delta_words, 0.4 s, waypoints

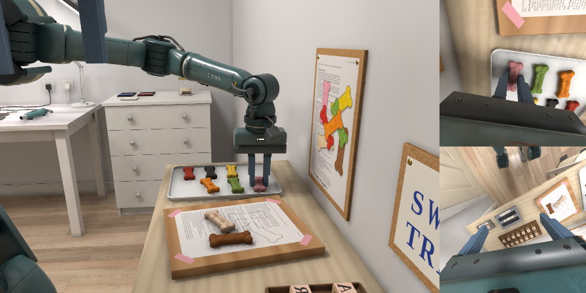R -138 6 288, 0 100 0, 22 0 98, 110. L 84 304 702, 0 100 1, -100 0 4, 19. Base. Camera 322, -1 30 95, 100 2 0

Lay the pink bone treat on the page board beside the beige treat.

R right 0 L up 30 near 20 cw 8 close 4 B501500500
